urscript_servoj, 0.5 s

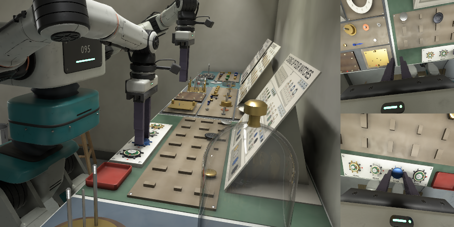R joints 113 23 -104 115 -72 78 -97, 353 -52 26, 0 0 -100, 8 -100 0, 40. L joints 124 64 -98 115 113 -104 57, 370 292 143, 0 0 -100, 8 -100 0, 19. Torso joints 268. Base. Camera 675 -837 332, -29 92 -27, 95 31 4
servoj([1.9684, 0.4045, -1.8110, 2.0110, -1.2649, 1.3528, -1.6944]) # right
rq_move(174) # right
servoj([2.1700, 1.1111, -1.7104, 2.0001, 1.9776, -1.8186, 1.0019]) # left
rq_move(217) # left
set_torso([0.268])
set_base([0.000, 0.000, 0.0000])

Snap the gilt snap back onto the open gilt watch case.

servoj([1.9860, 0.4094, -1.7896, 1.9967, -1.2372, 1.3796, -1.7100]) # right
rq_move(144) # right
set_base([0.000, 0.000, -0.0001])
